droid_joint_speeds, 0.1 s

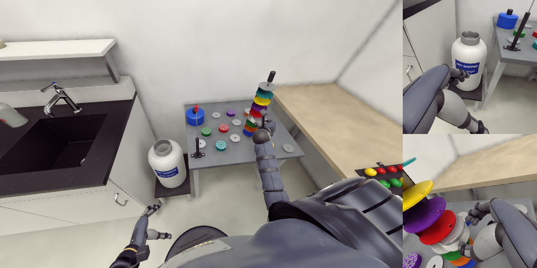R joints 0 13 21 106 -28 -60 112, 513 -540 601, 81 -21 -55, -24 -97 0, 42, tips 15 20 124, 23 77 125, 6 77 124, -10 40 65, -21 39 58. L joints -44 25 -21 134 -1 -33 59, 262 81 509, 11 -63 -77, -98 -18 0, 96, tips 15 12 123, 21 -106 124, 4 -106 125, -13 -107 122, -28 -104 102. Torso joints 726. Base. Head -21 49. Camera 123 -28 1135, 61 -24 -75, -36 -93 0

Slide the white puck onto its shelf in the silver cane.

[0.01, -0.01, 0.00, -0.04, -0.05, 0.07, 0.04, 0.57, -0.011, -0.098, 0.023, 0.005, 0.038, 0.009, 0.000, 0.039, 0.013, 0.000, 0.000, 0.015, -0.005, 0.000, 0.017, 0.00, 0.00, 0.00, 0.00, 0.00, 0.00, 0.00, 0.00, 0.000, 0.000, 0.000, 0.000, 0.000, 0.000, 0.000, 0.000, 0.000, 0.000, 0.000, 0.000, 0.000, 0.000, 0.000, 0.000, 0.000, 0.000, 0.00, 0.00, 0.00]
